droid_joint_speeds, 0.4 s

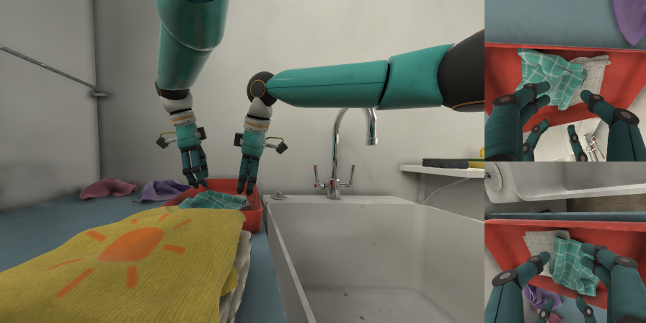R joints 101 41 -64 80 74 -80 -115, 630 -35 81, 35 15 -93, -94 10 -33, 46, tips 0 -32 146, 12 31 147, -12 31 147. L joints 134 -16 124 73 -83 -80 146, 645 83 95, 25 -23 -94, 96 -5 27, 46, tips 0 32 145, 12 -31 146, -12 -31 146. Torso joints 436. Base. Head -3 3. Camera 194 -5 161, 100 -5 -5, -5 -100 0

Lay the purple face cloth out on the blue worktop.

[0.22, -0.16, 0.07, -0.47, 0.22, -0.25, -0.27, 0.64, 0.000, 0.000, 0.000, 0.000, 0.000, 0.000, 0.000, 0.000, 0.000, 0.01, 0.08, -0.14, -0.22, -0.17, -0.09, 0.19, 0.64, 0.000, 0.000, 0.000, 0.000, 0.000, 0.000, 0.000, 0.000, 0.000, 0.000, 0.000, 0.000, 0.000, 0.00, 0.00]
